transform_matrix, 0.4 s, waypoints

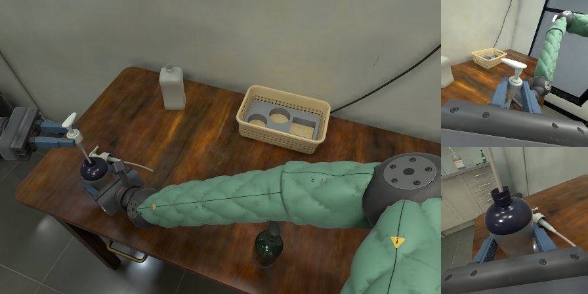R 480 422 59, 0 95 -31, 100 0 0, 63. L 478 430 227, 64 -75 -17, -76 -65 -1, 26. Base. Camera 346 -75 722, 49 36 -79, 60 -80 0
right matrix: 0.004 1.000 -0.001 0.480 0.309 0.000 0.951 0.422 0.951 -0.004 -0.309 0.059; gripper: 0.063
left matrix: 0.104 -0.763 0.639 0.478 -0.136 -0.647 -0.750 0.430 0.985 -0.009 -0.171 0.227; gripper: 0.026
base: 0.000 0.000 0.000

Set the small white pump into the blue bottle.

right matrix: 0.004 1.000 -0.001 0.480 0.309 0.000 0.951 0.422 0.951 -0.004 -0.309 0.058; gripper: 0.057
left matrix: 0.106 -0.763 0.638 0.476 -0.139 -0.647 -0.750 0.429 0.985 -0.009 -0.175 0.180; gripper: 0.018
